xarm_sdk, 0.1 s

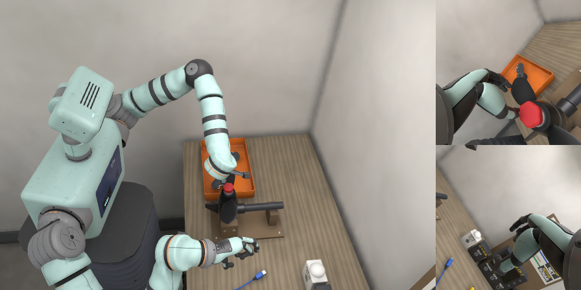R 519 -185 313, 47 6 -88, 79 42 45, 41, tips 13 3 98, 13 76 98, 6 36 62. L 432 136 234, 1 0 -100, 13 -99 0, 46, tips 8 -11 104, 18 -70 105, 3 -69 105. Base. Camera 506 -591 1139, -9 69 -72, 99 13 0
right.set_servo_cartesian([518.9, -185.2, 313.3, 153.2, 8.7, 113.8])
right.set_gripper_position(430)
right.move_thumb(12.9, 2.8, 97.7)
right.move_index(12.6, 76.1, 98.2)
right.move_middle(5.6, 36.2, 62.2)
left.set_servo_cartesian([431.9, 136.2, 233.6, 179.9, -0.4, 7.3])
left.set_gripper_position(488)
left.move_thumb(8.2, -10.7, 103.9)
left.move_index(17.6, -69.7, 105.4)
left.move_middle(3.2, -69.5, 104.9)
base.move(0.0, 0.0, 0.0)

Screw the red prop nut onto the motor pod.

right.set_servo_cartesian([520.5, -184.9, 312.4, 153.3, 8.7, 113.8])
right.set_gripper_position(426)
right.move_thumb(12.8, 3.3, 97.0)
right.move_index(12.9, 76.2, 98.0)
right.move_middle(5.6, 37.1, 61.5)
left.set_servo_cartesian([447.2, 144.9, 233.1, 180.0, -0.3, 7.5])
left.set_gripper_position(428)
left.move_thumb(14.2, -16.7, 103.9)
left.move_index(17.6, -69.6, 105.4)
left.move_middle(3.3, -69.5, 104.9)
base.move(0.0, 0.1, 0.0)
